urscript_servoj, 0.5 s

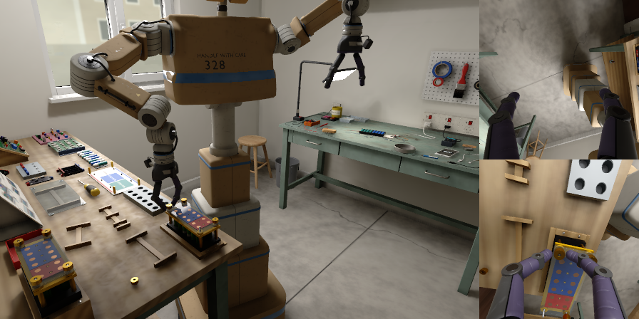R joints 68 45 -105 103 -63 -22 25, 304 -305 892, 0 0 -100, -50 87 0, 21, tips 0 -19 145, 0 19 146. L joints 135 39 -116 108 -84 33 -117, 362 304 1242, 0 0 -100, 0 -100 0, 126, tips 0 75 146, 0 -74 147. Torso joints 666. Base. Camera 1157 -440 1371, -85 38 -36, 41 91 0
servoj([1.1874, 0.7930, -1.8317, 1.8007, -1.0932, -0.3781, 0.4290]) # right
rq_move(212) # right
set_thumb([0.000, -0.019, 0.145]) # right
set_index([0.000, 0.019, 0.146]) # right
servoj([2.3496, 0.6851, -2.0291, 1.8836, -1.4639, 0.5720, -2.0495]) # left
rq_move(0) # left
set_thumb([0.000, 0.075, 0.146]) # left
set_index([0.000, -0.074, 0.147]) # left
set_torso([0.666])
set_base([0.000, 0.000, 0.0000])

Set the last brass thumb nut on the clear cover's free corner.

servoj([1.2352, 0.8170, -1.8106, 1.8723, -1.1604, -0.3591, 0.4861]) # right
rq_move(195) # right
set_thumb([0.000, -0.023, 0.145]) # right
set_index([0.000, 0.023, 0.146]) # right
set_base([0.000, 0.000, 0.0001])
